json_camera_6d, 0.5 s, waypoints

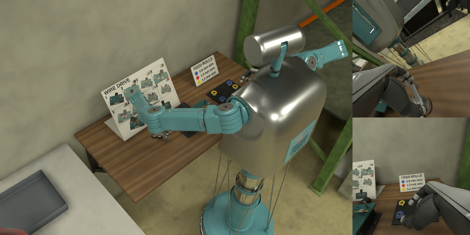R 385 -193 1963, -69 66 29, -38 -68 63, 19, tips 15 23 124, 15 70 126, 7 43 74. L -87 77 1774, -1 68 73, -97 -18 16, 65, tips 15 -7 125, 24 -88 125, 6 -85 125. Base. Camera 1461, 0 -68 -73
{"right": {"position": [0.385, -0.193, 1.963], "rotation": [-0.617, -0.320, -0.719, -0.383, -0.676, 0.629], "gripper": 0.019, "thumb": [0.015, 0.023, 0.124], "index": [0.015, 0.070, 0.126], "middle": [0.007, 0.043, 0.074]}, "left": {"position": [-0.087, 0.077, 1.774], "rotation": [-0.241, 0.707, -0.665, -0.970, -0.184, 0.156], "gripper": 0.065, "thumb": [0.015, -0.007, 0.125], "index": [0.024, -0.088, 0.125], "middle": [0.006, -0.085, 0.125]}, "base": [0.000, 0.000, 0.000]}

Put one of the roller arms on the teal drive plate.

{"right": {"position": [0.385, -0.194, 1.963], "rotation": [-0.617, -0.319, -0.719, -0.383, -0.676, 0.629], "gripper": 0.019, "thumb": [0.014, 0.023, 0.124], "index": [0.015, 0.071, 0.125], "middle": [0.006, 0.043, 0.075]}, "left": {"position": [0.017, -0.033, 1.808], "rotation": [0.330, 0.687, -0.647, -0.944, 0.240, -0.227], "gripper": 0.050, "thumb": [0.015, -0.017, 0.124], "index": [0.024, -0.083, 0.126], "middle": [0.006, -0.081, 0.124]}, "base": [0.000, 0.000, 0.000]}
